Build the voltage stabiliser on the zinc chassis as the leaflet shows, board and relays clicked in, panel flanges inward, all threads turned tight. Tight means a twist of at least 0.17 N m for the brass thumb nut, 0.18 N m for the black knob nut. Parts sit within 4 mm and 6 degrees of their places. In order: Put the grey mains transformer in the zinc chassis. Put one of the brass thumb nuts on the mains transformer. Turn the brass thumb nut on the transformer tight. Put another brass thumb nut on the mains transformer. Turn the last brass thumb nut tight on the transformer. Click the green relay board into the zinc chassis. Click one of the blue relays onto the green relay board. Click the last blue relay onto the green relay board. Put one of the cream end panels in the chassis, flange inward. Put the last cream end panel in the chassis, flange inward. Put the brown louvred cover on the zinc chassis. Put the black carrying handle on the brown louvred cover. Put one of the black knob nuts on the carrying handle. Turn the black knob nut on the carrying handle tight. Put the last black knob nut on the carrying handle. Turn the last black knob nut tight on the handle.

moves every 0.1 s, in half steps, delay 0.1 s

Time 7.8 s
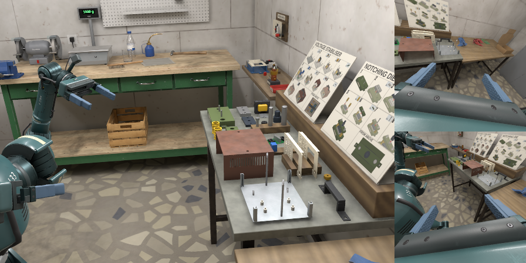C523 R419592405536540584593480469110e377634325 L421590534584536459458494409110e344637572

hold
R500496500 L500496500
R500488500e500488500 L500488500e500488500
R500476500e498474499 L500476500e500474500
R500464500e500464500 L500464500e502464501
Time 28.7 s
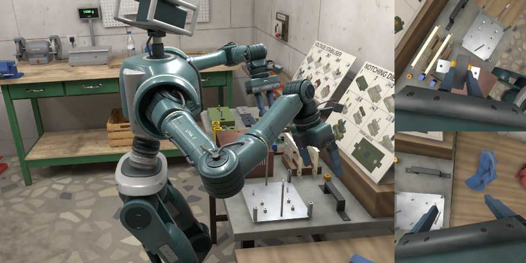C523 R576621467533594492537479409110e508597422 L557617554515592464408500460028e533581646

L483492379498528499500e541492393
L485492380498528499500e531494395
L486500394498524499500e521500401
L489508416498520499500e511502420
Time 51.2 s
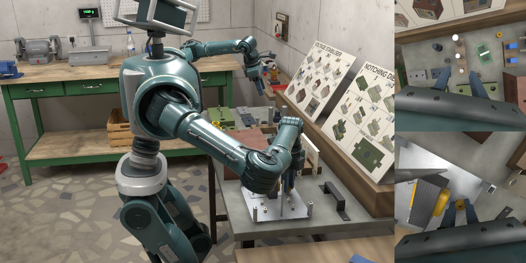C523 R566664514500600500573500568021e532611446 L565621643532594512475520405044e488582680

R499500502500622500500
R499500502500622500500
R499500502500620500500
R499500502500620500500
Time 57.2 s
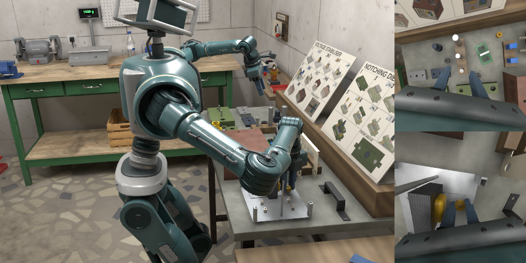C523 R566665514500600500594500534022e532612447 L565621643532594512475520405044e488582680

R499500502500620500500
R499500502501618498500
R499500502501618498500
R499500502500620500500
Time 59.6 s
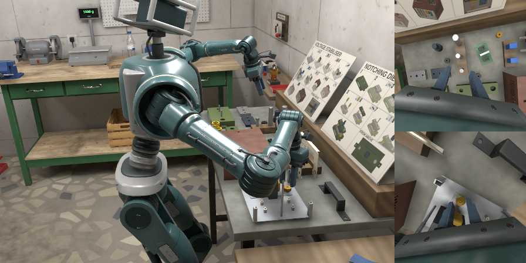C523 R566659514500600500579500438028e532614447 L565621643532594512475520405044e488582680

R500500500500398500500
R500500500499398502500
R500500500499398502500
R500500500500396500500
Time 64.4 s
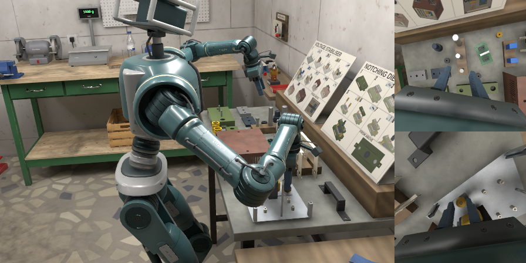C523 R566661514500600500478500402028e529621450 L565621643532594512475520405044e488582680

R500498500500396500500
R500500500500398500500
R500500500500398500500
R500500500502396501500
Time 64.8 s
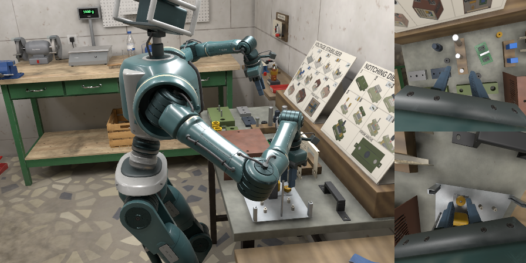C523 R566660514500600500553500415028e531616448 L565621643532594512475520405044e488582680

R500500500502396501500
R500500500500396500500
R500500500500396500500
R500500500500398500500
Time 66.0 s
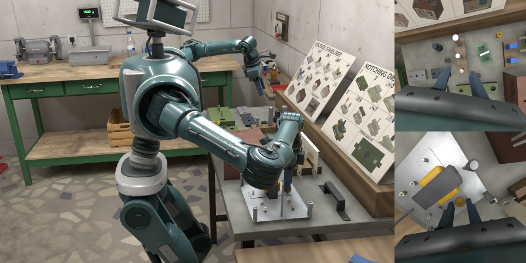C523 R566661514500600500533500594028e534607446 L565621643532594512475520405044e488582680

R500514500500416500500
R501508498500450500488
R500502500500478500500
hold
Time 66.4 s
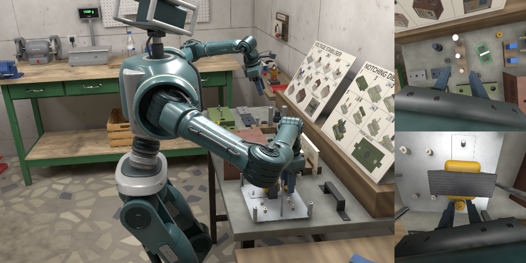C523 R566665514500600500462500593024e534607446 L565621643532594512475520405044e488582680

R499500502500498500500
R499500502500508500500
R499500502500550500493
R499500502500594500504
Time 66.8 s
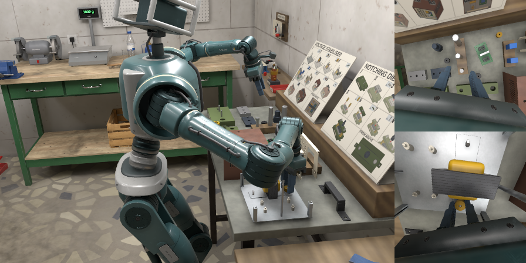C523 R566665514500600500462500592022e534607446 L565621643532594512475520405044e488582680

R499500502500614500500
R499500502500618500500
R499500502501620498500
R499500502501622498500
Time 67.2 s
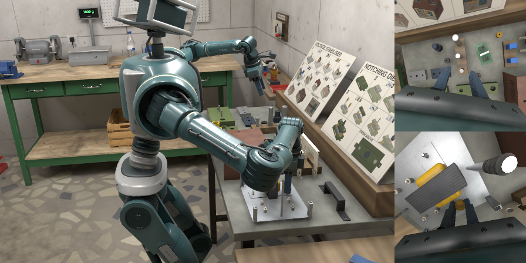C523 R566665514500600500526500597021e533609446 L565621643532594512475520405044e488582680

R499500502500620500500
R499500502500620500500
R499500502500620500500
R499500502500620500500
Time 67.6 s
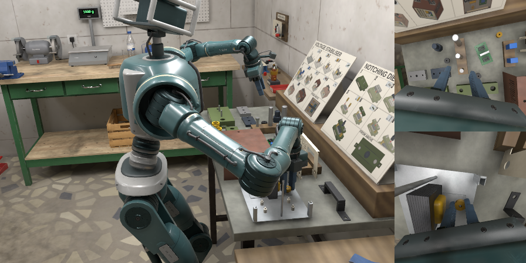C523 R566665514500600500591500541021e532613447 L565621643532594512475520405044e488582680

R499500502500620500500
R499500502500622500500
R499500502500622500500
R499500502500620500500
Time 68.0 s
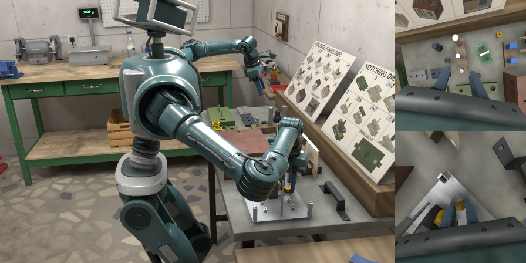C523 R566665514500600500589500455021e530617448 L565621643532594512475520405044e488582680

R499500502498620499500
R499500502498620499500
R499500502501622498500
R499500502501616498500
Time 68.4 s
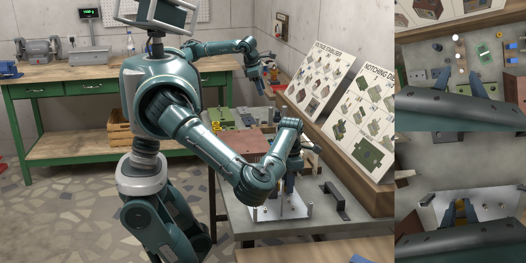C523 R566665514500600500522500402021e529622449 L565621643532594512475520405044e488582680

R500500500500460500500
R502500501499412502490
R503500499499444502490
hold
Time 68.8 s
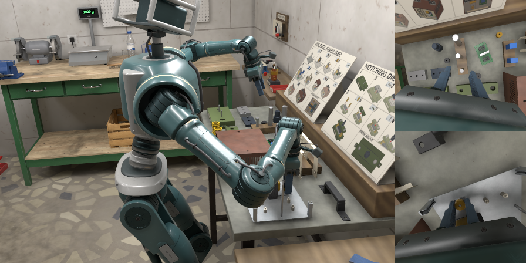C523 R566665514500600500503500400022e529622449 L565621643532594512475520405044e488582680

hold
R500500500500500500506
hold
hold
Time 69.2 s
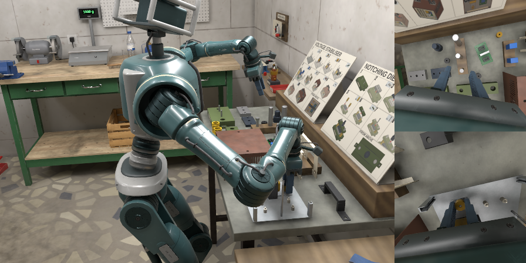C523 R566665514500600499507500400025e529622449 L565621643532594512475520405044e488582680

hold
R500496500
R500488500
R500474500
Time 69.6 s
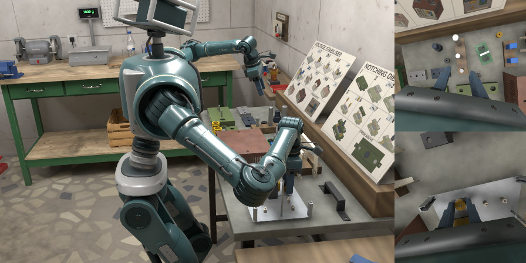C523 R566664514500600499507500400027e529621449 L565621643532594512475520405044e488582680

R500454500e513474496
R501432498e523446489
R502410496e530420486
R505398487499498497500e523406478
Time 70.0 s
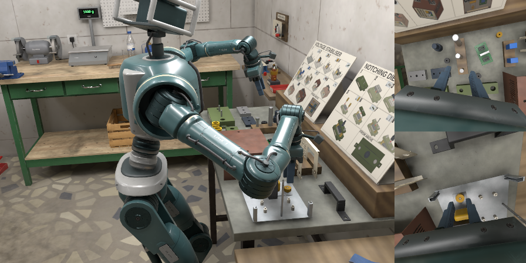C523 R566653514500600499507499400027e532615448 L565621643532594512475520405044e488582680

R507396468498494495500e507398465
R512410441497488489500e483412453
R519430413493484483500e458442441
R522452395492480480500e441464436
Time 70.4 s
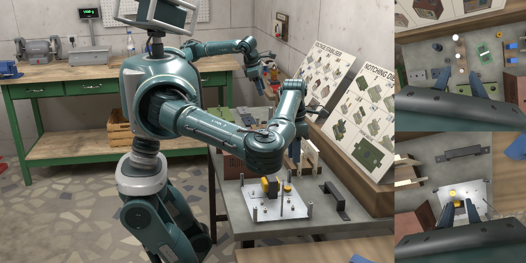C523 R568632504507600497514497401027e533595441 L565621643532594512475520405044e488582680

R525466385490476479500
R526472383489474478500
R526474387489476477500
R522478404492480480500
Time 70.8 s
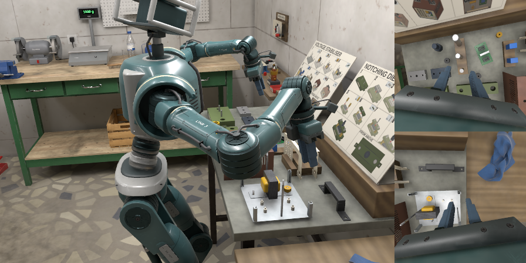C523 R573624480524597493529486405027e518589427 L565621643532594512475520405044e488582680

R515484431494486486500
R509492460495492493500
R504496484497496496500
R502500496
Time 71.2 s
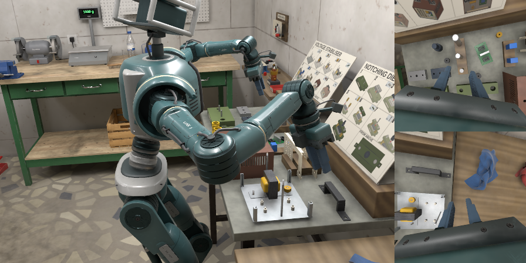C523 R576621467533594492536479409027e506588420 L565621643532594512475520405044e488582680

hold
hold
B497500500
B488500500
B474499500
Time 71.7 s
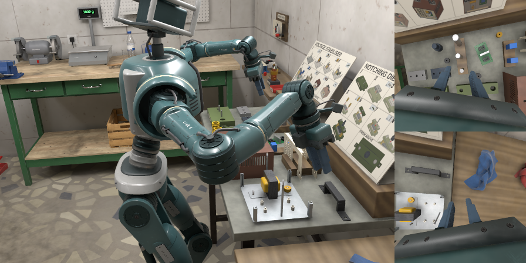C523 R576622467533594492536479409027e505587420 L565621643532594512475520405044e487582680

R496496500 B460499500
B449499500
B443499499
B440498499
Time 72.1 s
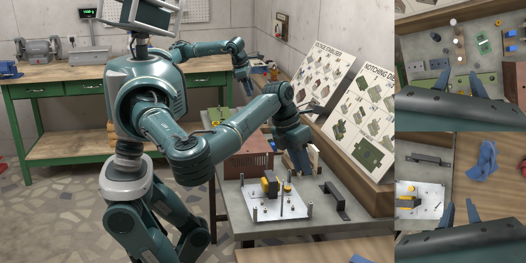C523 R561621465533594492536479409027e489587419 L549621641532594512475520405044e472582679

B441498500
B446499500
B455499500
B466499500
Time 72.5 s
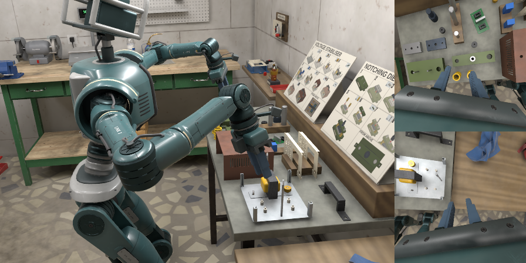C523 R535621463534594492536479409027e464587416 L524621639532594512475520405044e447582677

B480500500
B493500498
B500499488
B502496473
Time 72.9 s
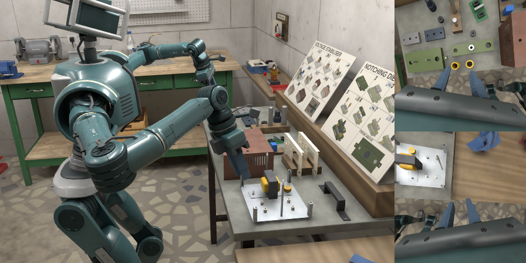C523 R524621462534594492536479409027e453587415 L513621638532594512474520405044e437582676

B502494457
B501493444
B501492435
B501491432
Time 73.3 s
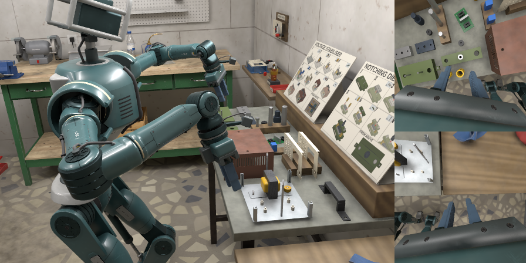C523 R517621449533594489527479406027e439587409 L523621626533594509466520408044e453582669

B501491434
B500492440
B500494450
B500496465
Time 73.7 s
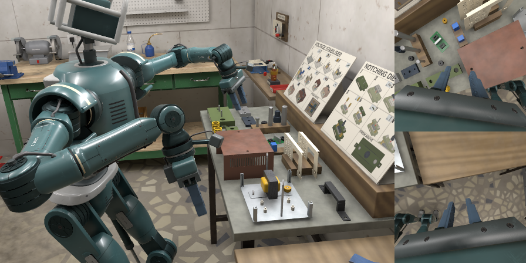C523 R497621426530594483508479402027e412587401 L538621597534594502448520417044e478582654

B501498483
B505501496
B515507501
B530513501
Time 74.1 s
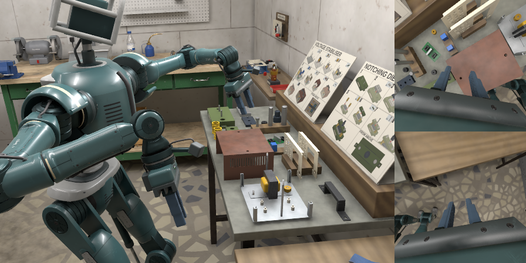C523 R487621417528594480499479402027e404587400 L543621584534594499441521422044e486582648

B542517500
B550520500
B550521499
B546519499
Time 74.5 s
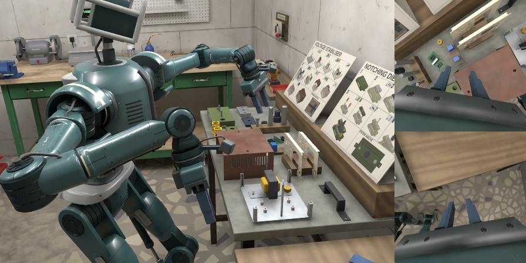C523 R505621418528594480500479402027e422587401 L561621585534594499441520422044e503582649

B536515500
B524510500
hold
hold
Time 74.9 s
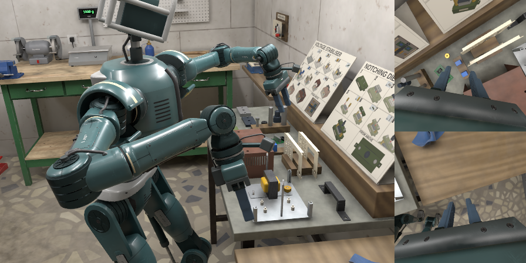C523 R523622420528594480500479402027e439587403 L579622587533594499441520422044e521582651

hold
hold
hold
hold
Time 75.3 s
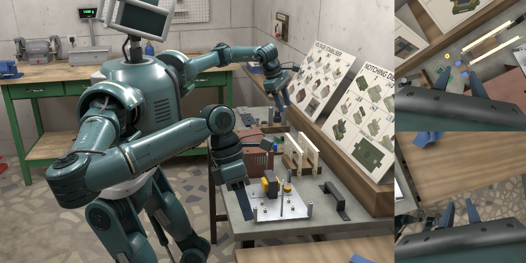C523 R522621419528594480499479402027e439587403 L578621587534594499441520422044e521582651

hold
L504502502501514503494
L511506505503530504500
L517510511505552507500
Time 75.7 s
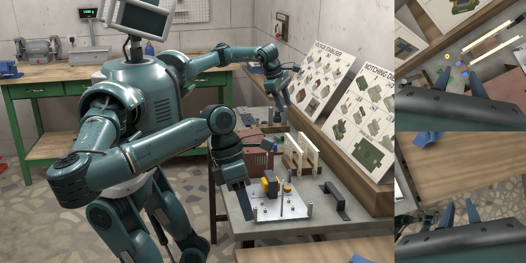C523 R522621420528594480499479402027e439587403 L578621587534594499440520423044e521582651

L520514517508570511500
L526516520509584513500
L529516522509590513500
L528516523510592512500
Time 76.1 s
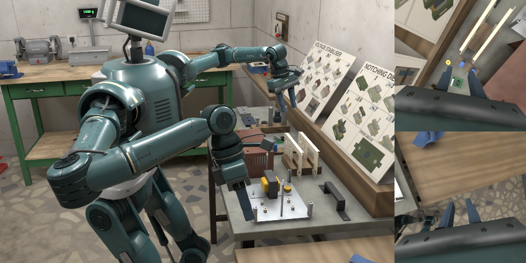C523 R522621420528594480500479402027e439587403 L582624590525596490412518456038e521583651

L528516523512590508500
L528516525512592506500
L529516526514592503500e527496473
L531518527515592501500e527496473
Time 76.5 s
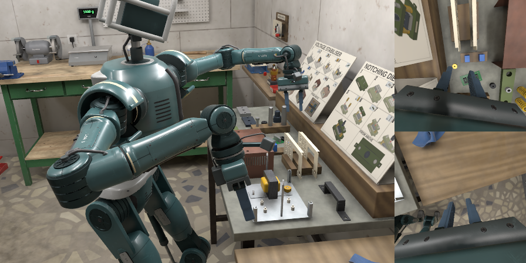C523 R523621420528594480499479402027e439587403 L589628595506599487405510530038e526584647

L531520527516590499500e523500476
L528538525514580498500e519506480
L525556522512568499500
L517578515509548500500
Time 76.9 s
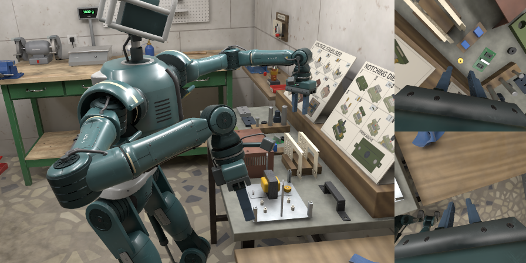C523 R522621419528594480499479402027e439587403 L595632600501600494438505578038e531584642

L510590507505528498500
L503588504503512499500
L500574500
L500552500
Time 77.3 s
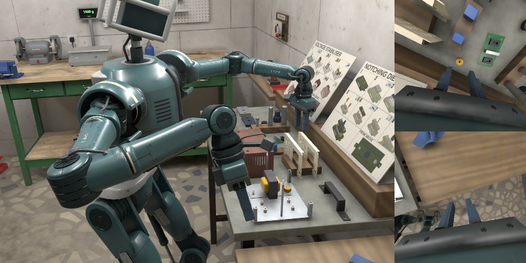C523 R523621420528594480500479402027e439587403 L598649603500600500465500594038e533590640

L500528500
L500510500
hold
hold
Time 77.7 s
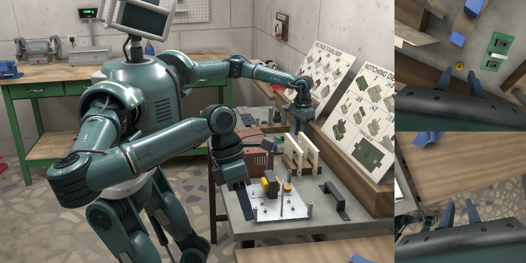C523 R523621420528594480499479402027e439587403 L598659603500600500465499594038e533592639

L501514498
L501530498498500499500
L501540498
L503540499
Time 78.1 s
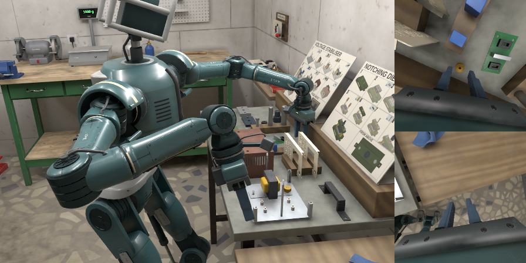C523 R523621419528594480499479402027e439587403 L598662603500600500465500594038e533593639

L503534499
L500522500
hold
L500502500
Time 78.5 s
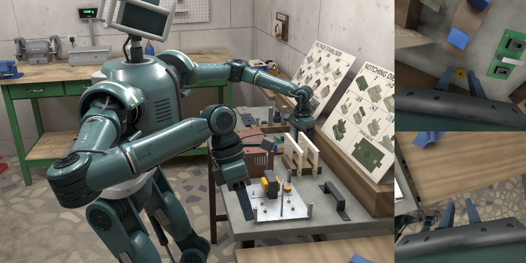C523 R523621420528594480499479402027e439587403 L599669603500600500465500594038e534596637

hold
L500500500500500500479
hold
hold
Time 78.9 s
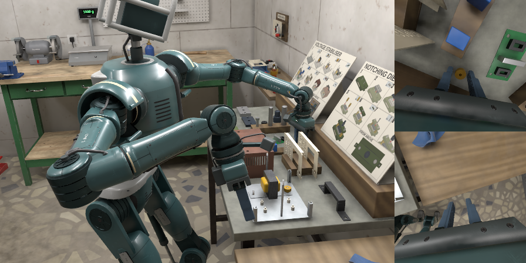C523 R523621420528594480499479402027e439587403 L598670603500600500465500594031e534596637

hold
hold
hold
L500500500500500500492
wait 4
L500480500
L500458500
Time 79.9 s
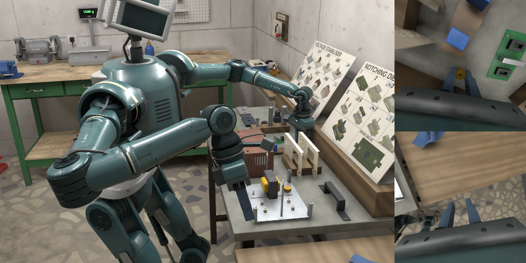C523 R523621420528594480499479402027e439587403 L598670603500600500465500594022e534596637

L500426500
L498402499500498500500
L496388494500492500500e495458511
L489388486500484500500
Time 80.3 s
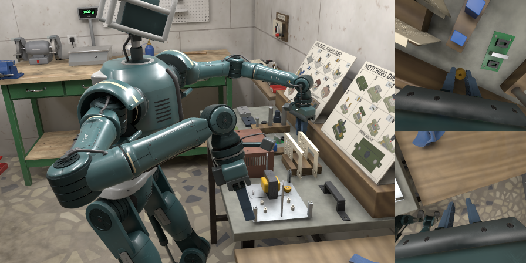C523 R523621420528594480499479402027e439587403 L598655603501600500465501593022e533591640

L477404466500464500500
L466430449502442501500
L457458431500424500500
L451482421500414500500
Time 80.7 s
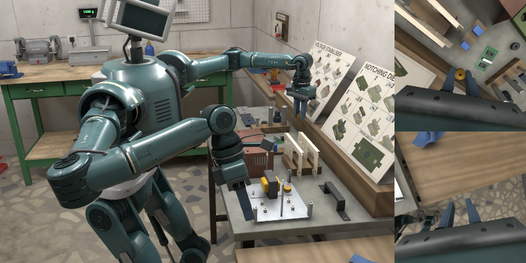C523 R522621420528594480500479402027e439588403 L595636598501600500447501585022e532584640

L445494418497408501500
L445500418497406501500
L445502418498408499500e521496472
L446502416500408500500e523494469
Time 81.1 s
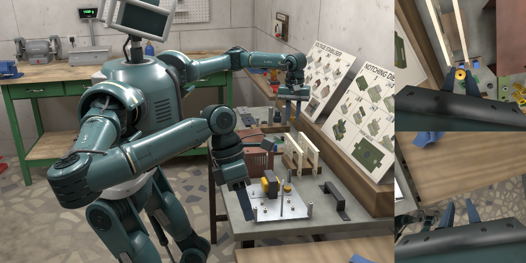C523 R523621420528594480499479402027e439588403 L584632581501600500407501536022e535584637

L446500416498406499500e525496464
L448500417498406499500e527494455
L447500419498406499500
L447500419497406501500
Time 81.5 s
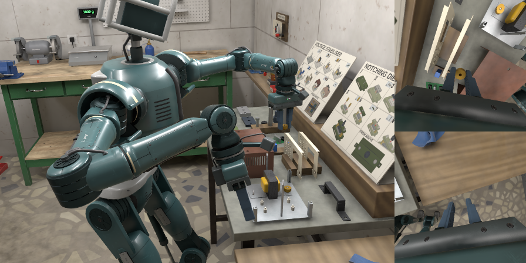C523 R523621420528594480499479402027e439588403 L571632560501600500408501460022e540583629

L448498417497406501500
L448500417498406499500
L445502418498406499500
L447502419498406499500
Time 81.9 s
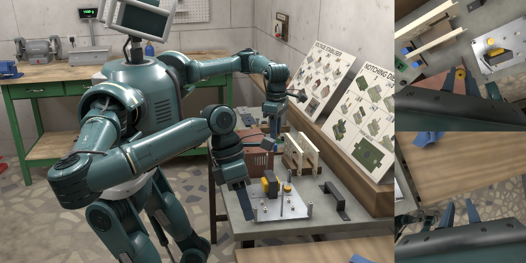C523 R523621420528594480499479402027e439588403 L559632542501600500455501411022e547582616

L448500417500406500500
L448502417500408500500
L450510423498412499500
L453520429498418499500
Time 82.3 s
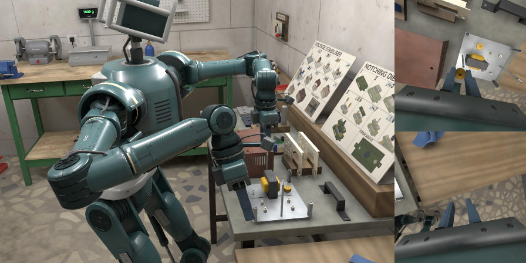C523 R523621420528594480499479402027e439588403 L548632524501600501522501402022e551582599

L465544446498436499500
L476566463498456499500
L489570481497476501500e499532484
L496562494e499524497
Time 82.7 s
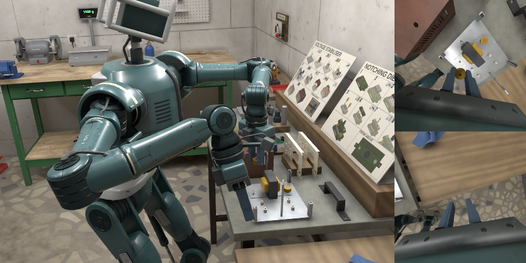C523 R522621419528594480500479402027e439588403 L540641512501600501565500424022e551586586

L500542500
L500522500
L500508500
hold
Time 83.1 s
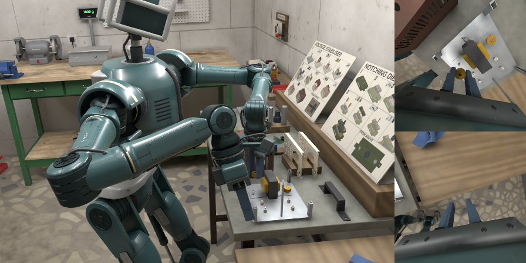C523 R523621420528594480499479402027e439587403 L539651511501600500567500426022e551590585

hold
hold
L496508500
L490520497499498502500
L493534496
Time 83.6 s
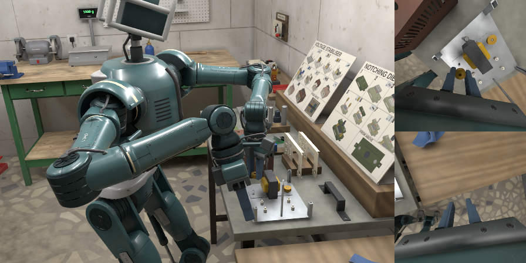C523 R523621420528594480499479402027e439587403 L539652511501600500567500426022e551590585

L498540499
L500530500
L500516500
L498506499
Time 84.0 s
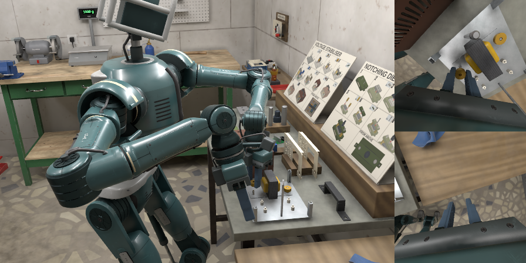C523 R523621420528594480499479402027e439587403 L538659511500600500568500427022e551594584

hold
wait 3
L500500500
L500502500
L500506500
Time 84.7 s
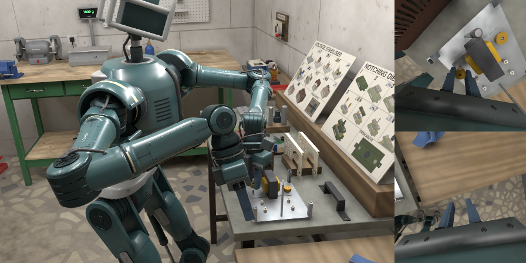C523 R523621420528594480499479402027e439587403 L538660511500600500568500427022e551595584

L500508500
L500510500
L500510500
L500510500499500502500
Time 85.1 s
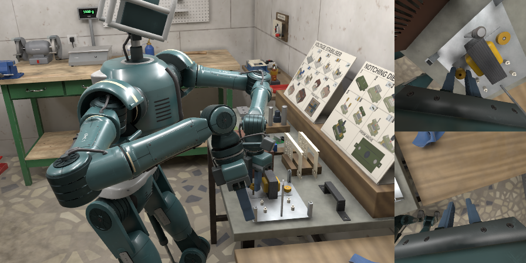C523 R523621420528594480499479402027e439587403 L538662511500600500568500427022e551596584

L500510500
L500510500
L500512500
L500512500
